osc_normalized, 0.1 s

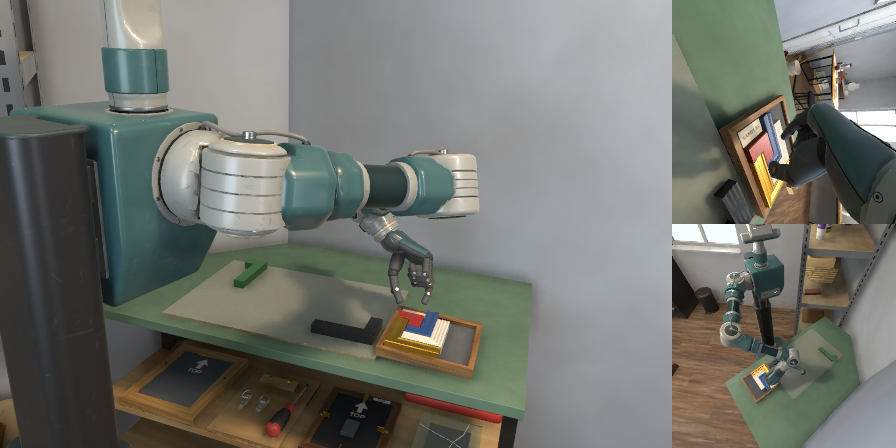R 545 -180 926, -44 -29 -85, 59 -81 -3, 22, tips 16 21 124, 15 72 125, 7 43 74, -10 40 66, -22 39 59. Base. Camera -389 -577 1428, 80 50 -33, 54 -84 3

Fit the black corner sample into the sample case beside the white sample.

[-0.082, 0.064, 0.001, -0.015, 0.002, 0.220, 0.55, 0.000, 0.000, 0.000, 0.000, 0.000, 0.000, 0.000, 0.000, 0.000, 0.000, 0.000, 0.000, 0.000, 0.000, 0.000, 0.000, 0.000, 0.000]
